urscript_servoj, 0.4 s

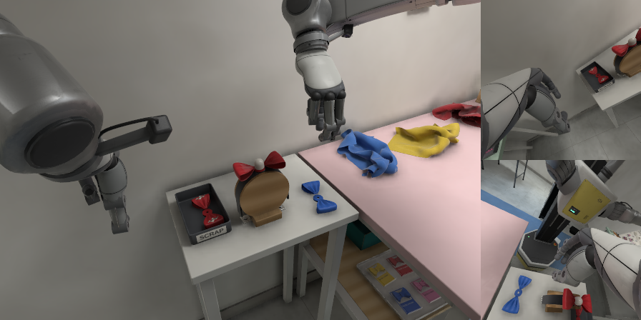R joints 114 61 -116 86 -28 95 53, 531 -209 232, 1 0 -100, -92 38 -1, 23, tips 15 31 134, 26 70 135, 7 71 135, -11 43 71. L joints 101 82 -74 126 -97 75 -113, 505 187 237, 0 0 -100, -100 7 0, 19, tips 16 -26 122, 17 -75 123, 7 -47 80, -11 -43 71. Torso joints 575. Base. Camera 145 166 520, 75 -36 -56, -48 -88 -7
servoj([1.9978, 1.0730, -2.0213, 1.4969, -0.4972, 1.6519, 0.9264]) # right
rq_move(197) # right
set_thumb([0.015, 0.031, 0.134]) # right
set_index([0.026, 0.070, 0.135]) # right
set_middle([0.007, 0.071, 0.135]) # right
set_ring([-0.011, 0.043, 0.071]) # right
servoj([1.7659, 1.4268, -1.2865, 2.2054, -1.6916, 1.3131, -1.9707]) # left
rq_move(208) # left
set_thumb([0.016, -0.026, 0.122]) # left
set_index([0.017, -0.075, 0.123]) # left
set_middle([0.007, -0.047, 0.080]) # left
set_ring([-0.011, -0.043, 0.071]) # left
set_torso([0.575])
set_base([0.000, 0.000, 0.0000])

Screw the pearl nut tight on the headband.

servoj([2.0057, 1.1136, -2.0236, 1.5223, -0.5090, 1.6756, 0.9269]) # right
servoj([1.7657, 1.4268, -1.2868, 2.2051, -1.6925, 1.3133, -1.9710]) # left
set_ring([-0.011, -0.044, 0.071]) # left
set_base([0.000, 0.000, 0.0003])
